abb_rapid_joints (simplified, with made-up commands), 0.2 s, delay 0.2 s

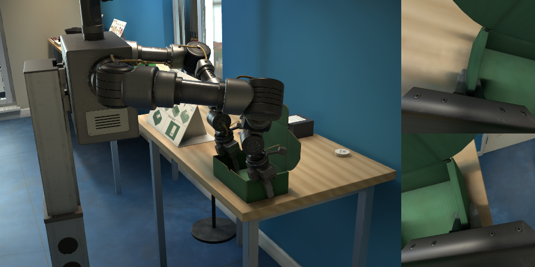R joints 85 26 -118 100 -53 -26 -25, 540 -189 20, 31 3 -95, 10 -100 0, 10. L joints 85 1 -118 92 -64 -24 7, 517 49 20, 31 4 -95, 11 -99 0, 9. Torso joints 848. Base. Camera -93 -1437 739, 29 89 -34, 95 -32 -3
T_ROB_R: MoveAbsJ [84.9,25.8,-118.2,100.3,-53.1,-26.2,-24.8], v10, fine, tool0;
T_ROB_R: g_MoveTo 9.6;
T_ROB_L: MoveAbsJ [84.8,1.4,-118.2,91.6,-64.1,-23.8,6.9], v10, fine, tool0;
T_ROB_L: g_MoveTo 9.4;
Set_torso [848.3];
Set_base [0.0,0.0,0.0];

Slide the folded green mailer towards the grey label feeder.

T_ROB_R: MoveAbsJ [85.0,21.5,-116.7,97.4,-55.7,-25.1,-20.7], v150, fine, tool0;
T_ROB_R: g_MoveTo 8.0;
T_ROB_L: MoveAbsJ [86.7,5.3,-119.7,91.6,-60.6,-22.4,0.6], v150, fine, tool0;
T_ROB_L: g_MoveTo 7.9;
Set_torso [844.5];
Set_base [-0.1,0.0,0.0];
